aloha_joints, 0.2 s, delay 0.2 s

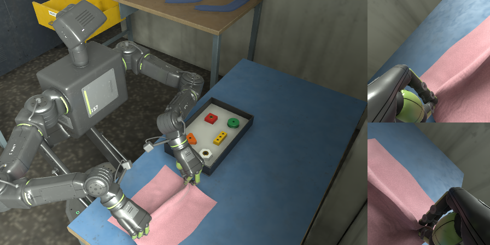R joints 81 63 -72 102 -112 69 -147, 544 -305 49, 0 -1 -100, 99 12 0, 0, tips 16 29 123, 23 42 123, 5 41 122, -10 43 56, -22 42 51. L joints 83 6 -74 82 49 -84 58, 557 -75 48, 1 0 -100, -97 24 0, 0, tips 13 -38 121, 21 -43 123, 5 -51 121, -10 -43 56, -22 -42 51. Torso joints 302. Base. Camera 945 -641 983, -42 59 -69, 82 58 0
[1.453, 0.105, -1.298, 1.425, 0.853, -1.466, 1.007, 0.00, 0.013, -0.038, 0.121, 0.021, -0.043, 0.123, 0.005, -0.051, 0.121, -0.010, -0.043, 0.056, -0.022, -0.042, 0.051, 1.420, 1.095, -1.261, 1.779, -1.955, 1.206, -2.561, 0.00, 0.016, 0.029, 0.123, 0.023, 0.042, 0.123, 0.005, 0.041, 0.122, -0.010, 0.043, 0.056, -0.022, 0.042, 0.051, 0.302, 0.000, 0.000, 0.000]

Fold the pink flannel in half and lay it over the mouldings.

[1.560, 0.081, -1.247, 1.380, 0.936, -1.535, 0.973, 0.00, 0.017, -0.055, 0.114, 0.018, -0.033, 0.118, 0.005, -0.046, 0.119, -0.010, -0.043, 0.056, -0.021, -0.042, 0.051, 1.545, 1.066, -1.237, 1.738, -1.871, 1.320, -2.603, 0.00, 0.018, 0.053, 0.114, 0.019, 0.035, 0.119, 0.005, 0.034, 0.118, -0.010, 0.043, 0.056, -0.021, 0.041, 0.052, 0.305, 0.000, 0.000, 0.000]
